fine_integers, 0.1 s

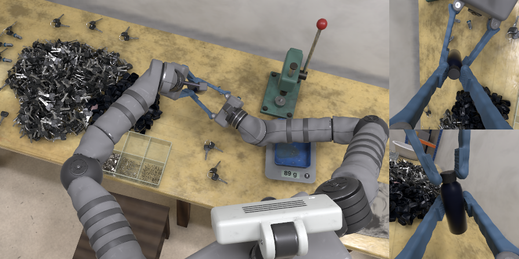R 621 -197 917, 94 34 -2, 30 -80 51, 28. L 607 -170 968, 16 -49 -86, -52 70 -50, 21. Camera -55 242 2303, 36 -24 -90, -50 -87 3
62055,-19686,91709,19474,9215,20998,2817,60659,-16984,96772,-8819,28816,-8400,2079

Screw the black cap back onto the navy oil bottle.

62031,-19684,91783,19538,9436,21020,23,60664,-16987,96603,-8411,28855,-8308,0
